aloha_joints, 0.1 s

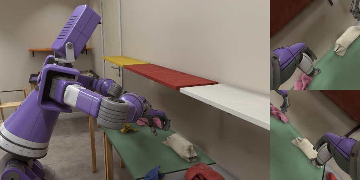R joints 103 68 -91 131 25 -55 66, 507 -181 136, 29 0 -96, 92 29 27, 36, tips 15 21 125, 21 72 126, 4 72 125, -13 73 121. L joints 92 48 -81 127 15 -72 70, 529 89 134, 36 0 -93, -91 25 -35, 36, tips 15 -21 124, 21 -73 126, 4 -73 125, -12 -72 122. Torso joints 399. Base. Camera 17 -1287 605, 31 93 -22, 95 -32 -2
[1.612, 0.838, -1.417, 2.221, 0.255, -1.257, 1.221, 0.38, 0.015, -0.021, 0.124, 0.021, -0.073, 0.126, 0.004, -0.073, 0.125, -0.012, -0.072, 0.122, 1.805, 1.184, -1.596, 2.287, 0.442, -0.957, 1.146, 0.38, 0.015, 0.021, 0.125, 0.021, 0.072, 0.126, 0.004, 0.072, 0.125, -0.013, 0.073, 0.121, 0.399, 0.000, 0.000, 0.000]

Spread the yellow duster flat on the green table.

[1.619, 0.879, -1.409, 2.249, 0.287, -1.248, 1.200, 0.39, 0.015, -0.021, 0.124, 0.021, -0.073, 0.125, 0.004, -0.073, 0.125, -0.012, -0.072, 0.122, 1.820, 1.159, -1.592, 2.306, 0.490, -0.998, 1.125, 0.38, 0.014, 0.021, 0.125, 0.021, 0.072, 0.126, 0.004, 0.072, 0.125, -0.013, 0.073, 0.121, 0.399, 0.000, 0.000, 0.000]
